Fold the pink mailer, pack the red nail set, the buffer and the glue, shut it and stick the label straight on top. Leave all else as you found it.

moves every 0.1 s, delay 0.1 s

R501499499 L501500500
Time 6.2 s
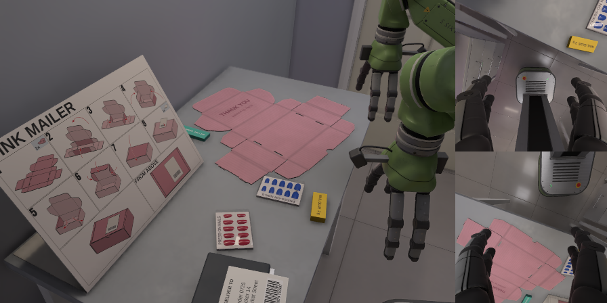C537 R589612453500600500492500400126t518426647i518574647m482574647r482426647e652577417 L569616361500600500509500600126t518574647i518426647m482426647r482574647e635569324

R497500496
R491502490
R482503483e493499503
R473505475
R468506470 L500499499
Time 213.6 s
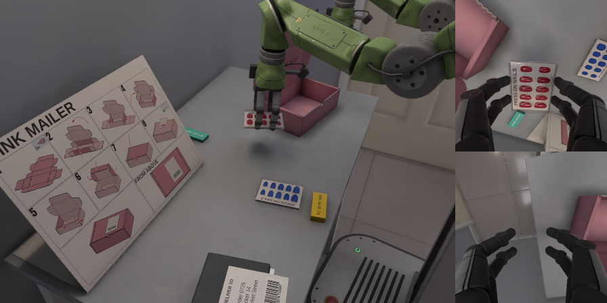C537 R591621549500600500443500418050t519467647i518533647m482533647r482466647e638574490 L527625460494600500489499401068t519544646i518459646m482459646r482543646e584567405

L527499535501519500500
L527499536501519500500
L527499535501519499500
L526499535501518499500
L527500535501518499500
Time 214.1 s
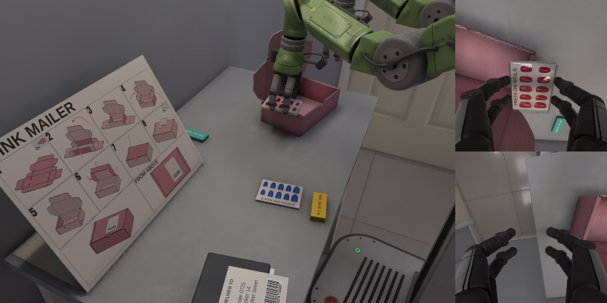C537 R591621549500600500443500418050t519467647i518533647m482533647r482466647e638574490 L542625480495600502455499411068t519544646i518459646m482459646r482543646e583567411

L526500534500518500500
L521499528501515500500
L515499519501511499500
L508499509
hold
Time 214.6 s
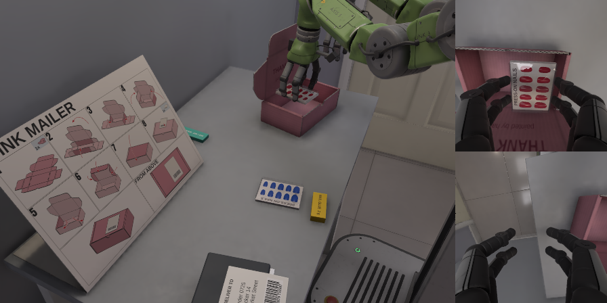C537 R591621549500600500443500418050t519467647i518533647m482533647r482466647e638574490 L552625493496600503435500424068t519544646i518459646m482459646r482543646e582567419

L500499499501500500500
L500499499
L500501499
L499507500
L497513501
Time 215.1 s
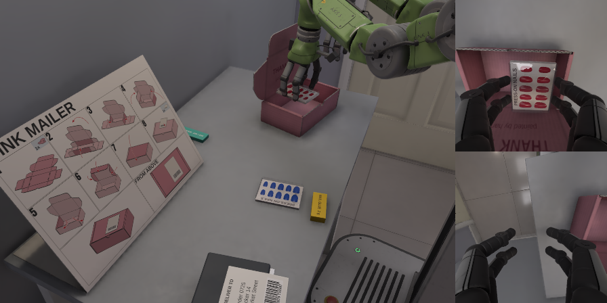C537 R591621549500600500443500418050t519467647i518533647m482533647r482466647e638574490 L552626493496600504435500424068t519544646i518459646m482459646r482543646e582567419

L496521502
L495527503
L496527501
L498523500
L500520500
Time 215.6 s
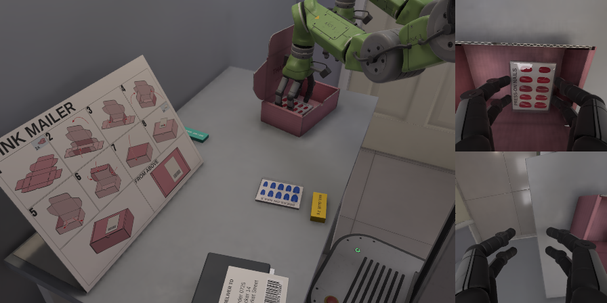C537 R591621549500600500443500418050t519467647i518533647m482533647r482466647e638574490 L549640495496600503436500424068t519544646i518459646m482459646r482543646e580571421

L501517499
L501512499
L501509499
L500504499
L500501499
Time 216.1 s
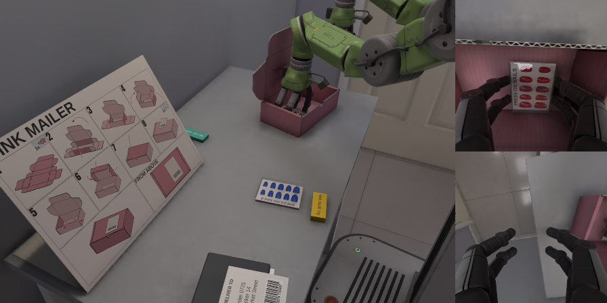C537 R591621549500600500443500418050t519467647i518533647m482533647r482466647e638574490 L550646495496600504435500424068t519544646i518459646m482459646r482543646e580572422

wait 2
Lt500495500i500509499m500510499r500488499
Lt501500500i500501500m500500501r500499500
Lt500501500i500499500m500499500r500501500
Lt500502500i500499500m500499500r500501500
Lt500502500i500498500m500498500r500502500
Lt500503500i500497500m500498500r500502500
Lt500504500i500494500m500495500r500504500
Lt500504500r500503500
hold
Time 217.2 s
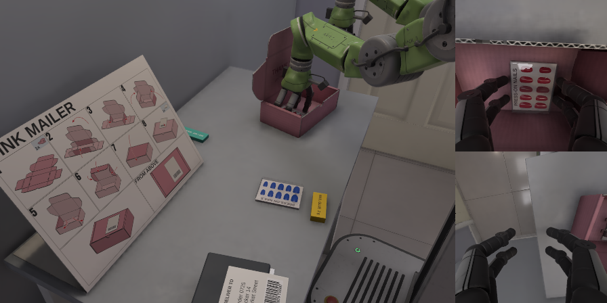C537 R591621549500600500443500418050t519467647i518533647m482533647r482466647e638574490 L550646495496600504435500424081t519549646i518453646m482453647r482548646e580572422

Lt500501500
Lt500499500
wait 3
Lt500499500
hold
L500497499
L500492499
L501483499
L502473498
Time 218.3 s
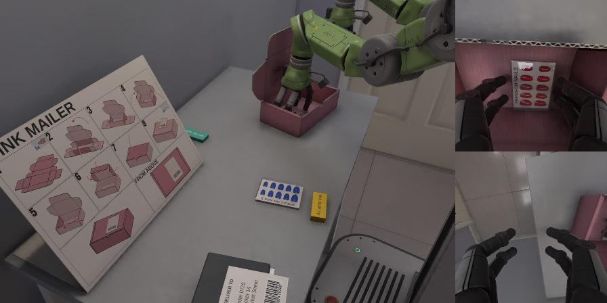C537 R591621549500600500443500418050t519467647i518533647m482533647r482466647e638574490 L550642495496600504436500424081t519549646i518452646m482452647r482548646e580572421

L504468497
L505466496
L505469495
L504476496499500500500
L502485497
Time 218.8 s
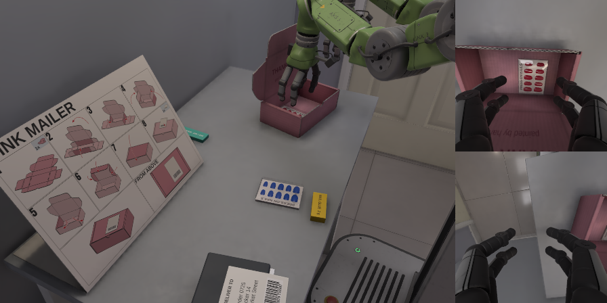C537 R591621549500600500443500418050t519467647i518533647m482533647r482466647e638574490 L552626493496600504435500424081t519549646i518452646m482452647r482548646e582567419

hold
L500499499
hold
hold
L494497492t500494500i500507500m500506500r500494500
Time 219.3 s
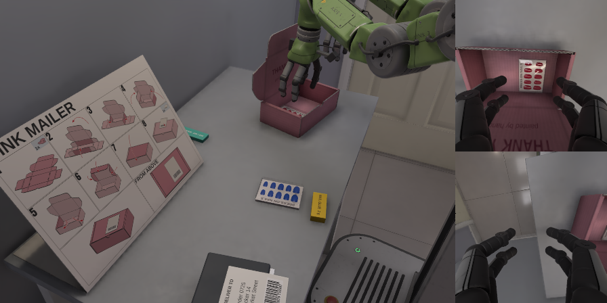C537 R591621549500600500443500418050t519467647i518533647m482533647r482466647e638574490 L552625493496600503435500424081t519549646i518452646m482452647r482548646e582567419

L487494483t500489500i500512500m500511500r500489500
L479490474t500489500i500512500m500512500r500488500
L472489466t500496500i500505500m500505500r500495500
L469488464t500496500i500504500m500504500r500496500
L469487463500499500500t500496500i500506500m500506500r500494500
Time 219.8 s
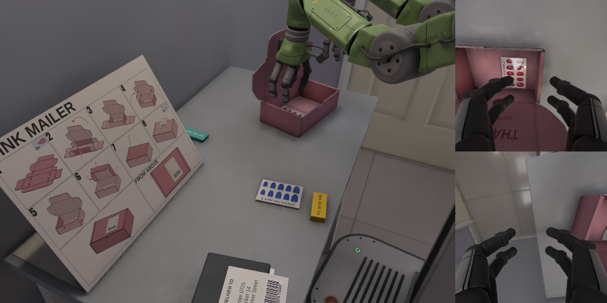C537 R591621549500600500443500418050t519467647i518533647m482533647r482466647e638574490 L539620479496600504435500424059t519538647i518463646m482462647r482538646e582566411

L469487464t500498500i500502500m500502500r500498500
L470487464t500496500i500505500m500506500r500494500
L470487464t499500500i500499500m500499500r500501500
L469487464499499501500
L469488465t500501500
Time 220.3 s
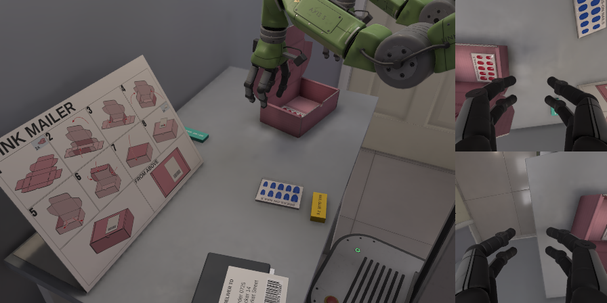C537 R591621549500600500443500418050t519467647i518533647m482533647r482466647e638574490 L522613460496600504436501423052t518534647i518466646m482466647r482534647e581564407

L469490469500499501500
L468498484500497501500
L466508500499496501500
L464514514500495502500
L464518522501493502500
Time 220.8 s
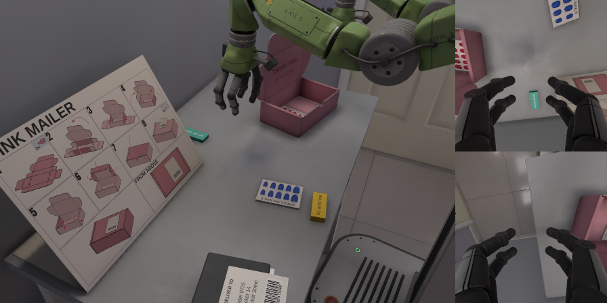C537 R591621549500600500443500418050t519467647i518533647m482533647r482466647e638574490 L503614455495600504441500419053t519535647i518466646m482465647r482535647e571564411

L465520526501493502500
L465520526501493503500
L465520526501493503500
L466519525501494503500
L472515520501495502500
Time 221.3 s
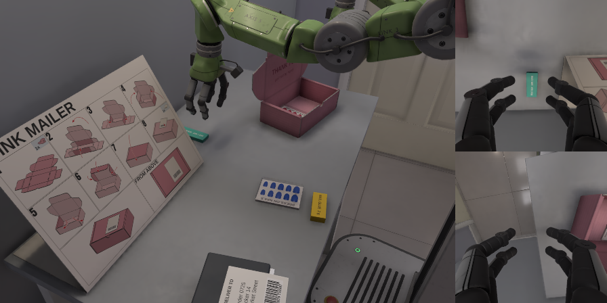C537 R591621549500600500443500418050t519467647i518533647m482533647r482466647e638574490 L484625468492600504451500413053t519535647i518466646m482465647r482535647e553562423

L481511515501496502500
L491505508
hold
hold
L502500500
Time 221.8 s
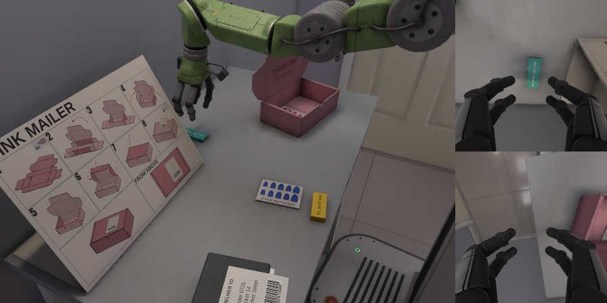C537 R591621549500600500443500418050t519467647i518533647m482533647r482466647e638574490 L478628472491599504455500411053t519535647i518466646m482465647r482535647e548561427

L501501500
L500505499
L499511498500501500500
L498519496
L499524495500502500500
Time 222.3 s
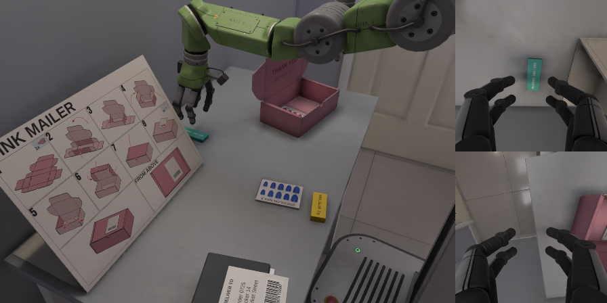C537 R591621549500600500443500418050t519467647i518533647m482533647r482466647e638574490 L478634472491600504454500411053t519535647i518465646m482465647r482535647e548562427

L499524496
L499522497
L500518498
L501516499
L501511500
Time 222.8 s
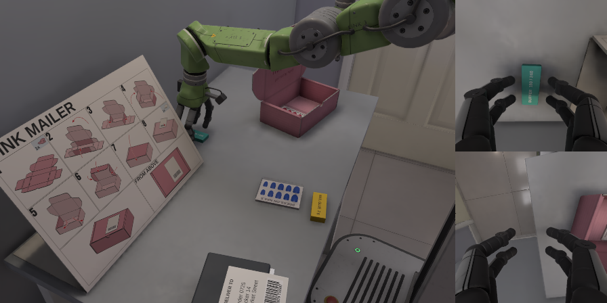C537 R591621549500600500443500418050t519467647i518533647m482533647r482466647e638574490 L477645471491600504452500412053t519535647i518466646m482465647r482535647e546564427

L501507499
L501503499
Li500499501
Lt500501500
hold
Lt500497500i500502501m500503500r500497500
Lt500492500i500507501m500508500r500492500
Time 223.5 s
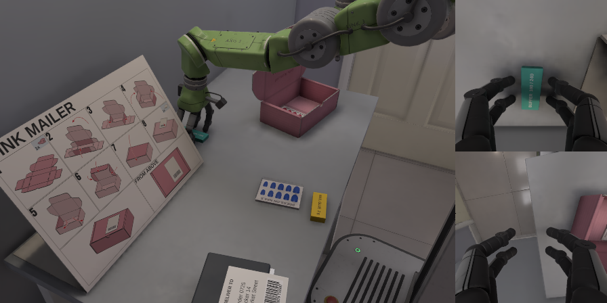C537 R591621549500600500443500418050t519467647i518533647m482533647r482466647e638574490 L477647471491600505452500412053t519535646i518466646m482465647r482535647e545564428

Lt500488500i500511501m500512500r500488500
L501502499500500501500t500488500i500512500m500512500r500488500
Lt500490500i500512500m500511500r500489500
Lt500495500i500511500m500505500r500495500
Lt500499499i500501499m500503499r500498499
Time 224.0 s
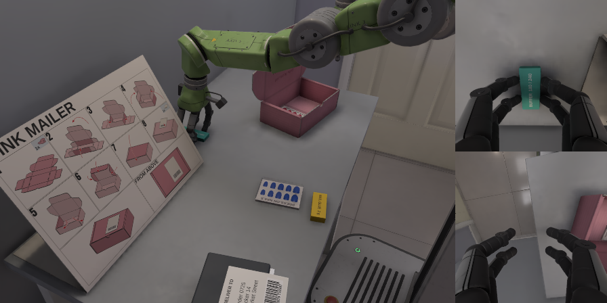C537 R591621549500600500443500418050t519467647i518533647m482533647r482466647e638574490 L477647471491599505452500412031t519521647i518474647m482476647r482523647e546564427

Lt500494498i500508498m500510497r500491497
Lt500489496i500516495m500518494r500483494
Lt500485495i500521493m500523491r500479492
Lt500486495
Lm500522492
Lm500521492
hold
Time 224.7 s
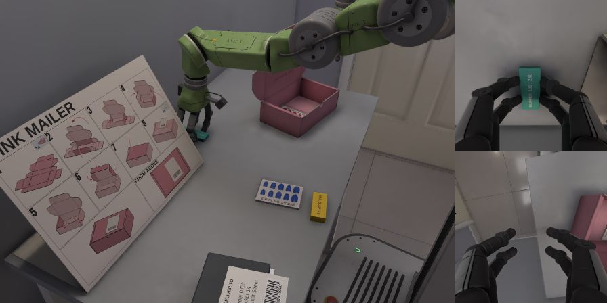C537 R591621549500600500443500418050t519467647i518533647m482533647r482466647e638574490 L477647471490599505452500412029t519520646i518476646m482477647r482522646e546564427

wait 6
L501502498
L501500498
L501497498
L501487499
L501477499
L501472499
L501470499
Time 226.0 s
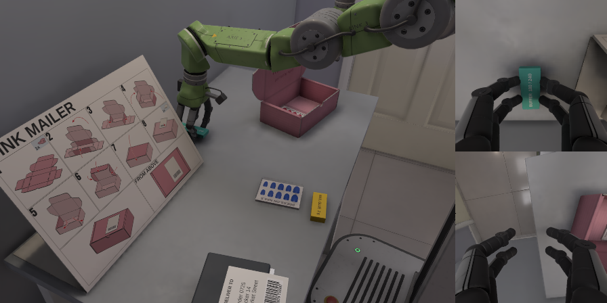C537 R591621549500600500443500418050t519467647i518533647m482533647r482466647e638574490 L477641471490599505452500412029t519520646i518476646m482478647r482522646e547563426

L501469500
L501471500
L501477500
L500484499
L500491499
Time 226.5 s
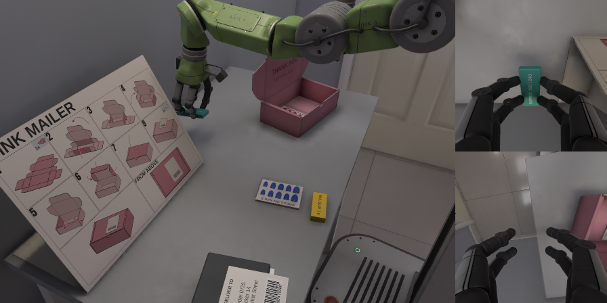C537 R591621549500600500443500418050t519467647i518533647m482533647r482466647e638574490 L477626471490599505452500412029t519520646i518476646m482481646r482518645e548560426

hold
hold
hold
L511500496
L522500493
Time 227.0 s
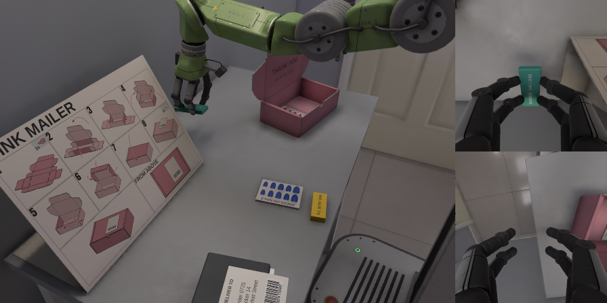C537 R591621549500600500443500418050t519467647i518533647m482533647r482466647e638574490 L477625471491599505452500412029t519520646i518476646m482481646r482518645e550561425

L533499489500501500500
L542499486
L547500484
L547500484
L546500484
